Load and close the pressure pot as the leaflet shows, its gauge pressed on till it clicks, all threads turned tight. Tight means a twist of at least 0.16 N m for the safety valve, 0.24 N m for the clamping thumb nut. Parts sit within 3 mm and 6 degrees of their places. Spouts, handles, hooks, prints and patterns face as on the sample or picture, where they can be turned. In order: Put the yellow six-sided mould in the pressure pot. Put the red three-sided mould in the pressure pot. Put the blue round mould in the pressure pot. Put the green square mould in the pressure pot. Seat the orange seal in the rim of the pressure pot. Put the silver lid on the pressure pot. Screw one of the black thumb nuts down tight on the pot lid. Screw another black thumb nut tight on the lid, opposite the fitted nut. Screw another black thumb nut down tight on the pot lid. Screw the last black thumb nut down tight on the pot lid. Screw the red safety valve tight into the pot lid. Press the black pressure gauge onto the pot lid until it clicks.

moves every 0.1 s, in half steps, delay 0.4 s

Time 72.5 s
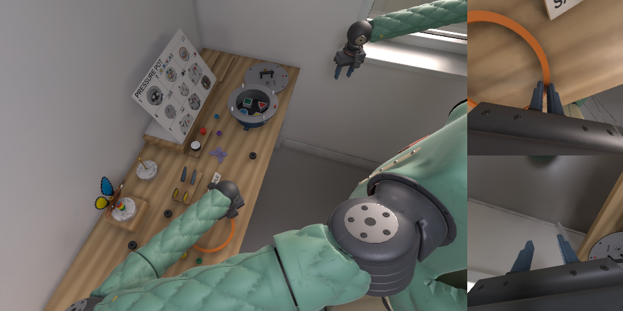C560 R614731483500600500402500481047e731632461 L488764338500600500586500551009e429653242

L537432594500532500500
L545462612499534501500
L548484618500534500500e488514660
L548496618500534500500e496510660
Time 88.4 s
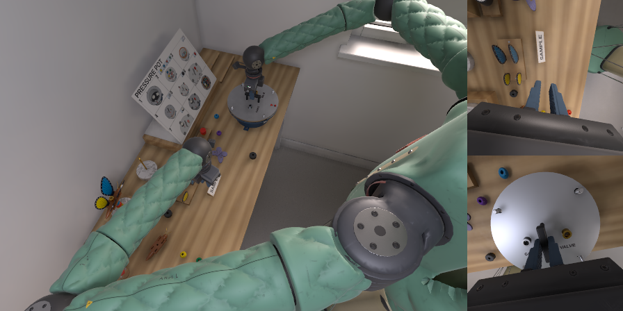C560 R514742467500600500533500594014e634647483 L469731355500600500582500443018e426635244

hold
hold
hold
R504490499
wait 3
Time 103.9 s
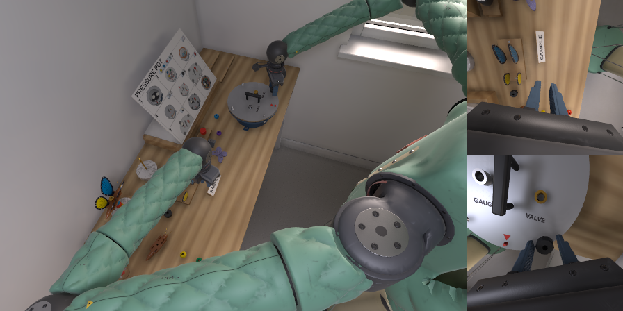C560 R538746479500600500462500593044e653636485 L469731356500600500582500443018e426634244

R503496500500392500500
R503496500500400500460
R503498500500438500460
R503498500500480500460
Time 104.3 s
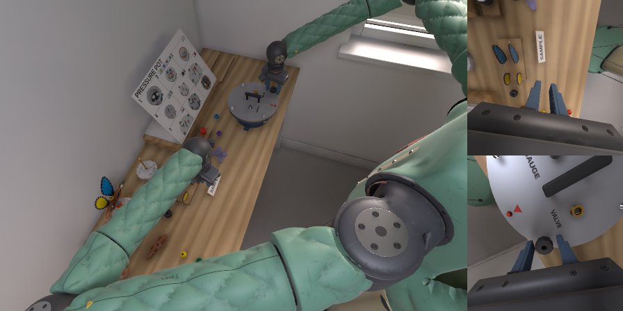C560 R538746479500600500407500537044e652634485 L469731356500600500582500443018e426635244

R500498500501498501469
R500498500500510503500e487504499
R500498500499550501500
R500498500500590500500
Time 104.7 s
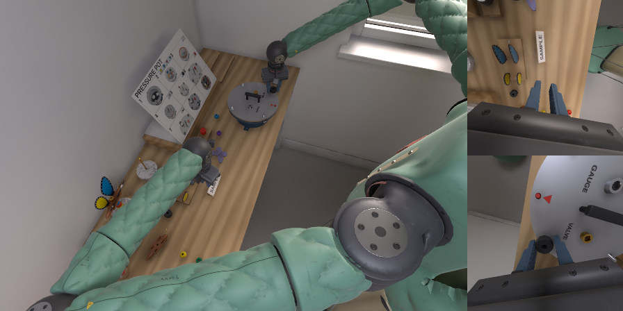C560 R539746479500600500402500481031e651633485 L469731356500600500582500443018e426635244

R500498500500608503500e494514500
R500498500500612503500
R500498500500612500500
R499498499501612501500
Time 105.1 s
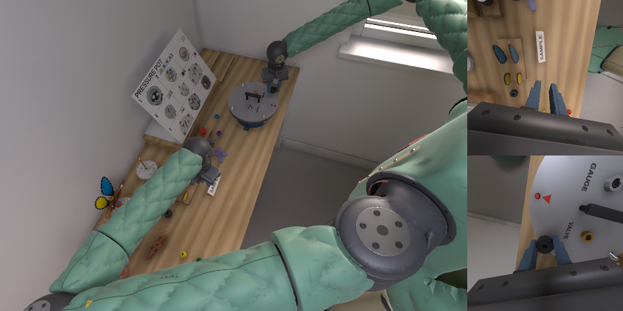C560 R539746479500600500400500503030e652634485 L469731355500600500582500443018e426634244

R499498499501612501500e493514499
R499498499501614501500
R500498500501610501500
R499498501501614501500e493516499
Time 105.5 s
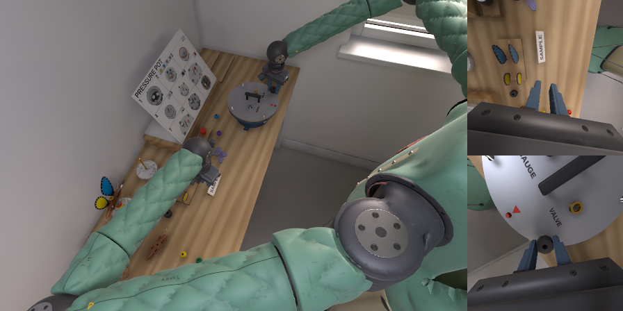C560 R539746479500600500432500574030e653636485 L469731356500600500582500443018e426635243

R499498501501614501500
R499498501501612501500
R499498501500610500500e490516499
R499498501500614500500
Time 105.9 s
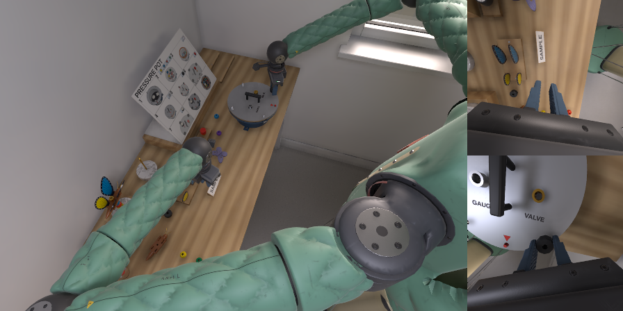C560 R539746479500600500506500600030e654638485 L469731356500600500582500443018e426635244

R499498501501614501500
R499498501500612500500e491520497
R499498501500614500500
R499498501500610500500e490514499
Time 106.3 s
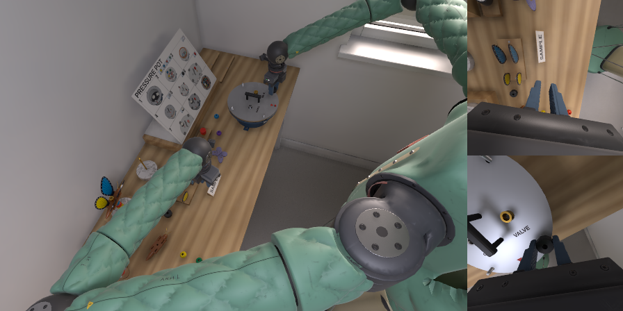C560 R539746478500600500577500564030e655640485 L469731355500600500582500443018e426635244

R500498503500614500500
R500498503500614500500
R501498501500614500500e491520497
R501498501500604500500
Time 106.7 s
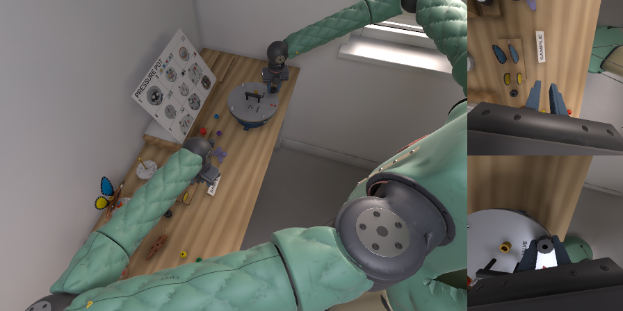C560 R539746478500600500599500490030e656643485 L469731356500600500582500443018e426635244

R501498501500564500500
hold
hold
R503498500500500500500
